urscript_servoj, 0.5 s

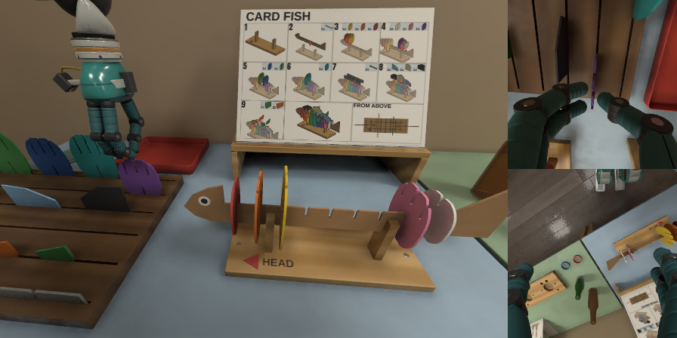R joints -18 147 61 98 -36 97 139, 317 -196 485, 0 0 -100, 0 100 0, 126, tips 0 -75 146, 12 74 147, -12 74 147. L joints 61 95 -71 109 -83 71 54, 359 434 109, -6 -3 -100, 89 46 -7, 10, tips 0 14 145, 12 -13 146, -12 -13 147. Torso joints 487. Base. Head 32 32. Camera 185 47 284, 72 44 -53, 52 -85 0
servoj([-0.3078, 2.5573, 1.0628, 1.7035, -0.6364, 1.6930, 2.4193]) # right
rq_move(0) # right
set_thumb([0.000, -0.075, 0.146]) # right
set_index([0.012, 0.074, 0.147]) # right
set_middle([-0.012, 0.074, 0.147]) # right
servoj([1.0561, 1.6579, -1.2330, 1.8953, -1.4566, 1.2330, 0.9500]) # left
rq_move(235) # left
set_thumb([0.000, 0.014, 0.145]) # left
set_index([0.012, -0.013, 0.146]) # left
set_middle([-0.012, -0.013, 0.147]) # left
set_torso([0.487])
set_base([0.000, 0.000, 0.0000])
set_head([0.5523, 0.5596])

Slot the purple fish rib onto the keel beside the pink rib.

servoj([-0.3081, 2.5582, 1.0628, 1.7029, -0.6362, 1.6931, 2.4191]) # right
servoj([1.0411, 1.6421, -1.2398, 1.8880, -1.4732, 1.2119, 0.9517]) # left
set_thumb([0.000, 0.013, 0.145]) # left
set_base([0.000, 0.000, 0.0001])
set_head([0.5502, 0.5584])
